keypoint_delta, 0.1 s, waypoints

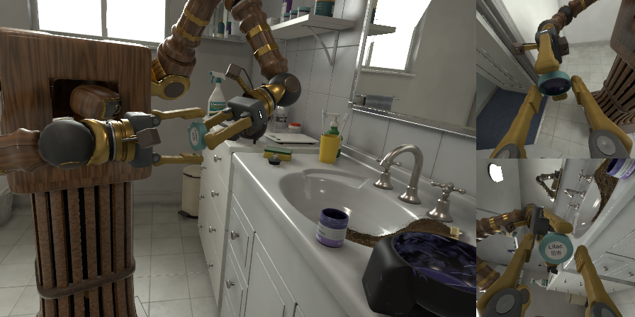R -70 123 562, 83 -2 56, 1 100 1, 70. L -52 123 573, -74 45 -50, -56 0 83, 53. Camera 285, 2 27 96, 100 -9 0

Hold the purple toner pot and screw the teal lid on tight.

R500500500501527500500474499 L500500499504499495497499506
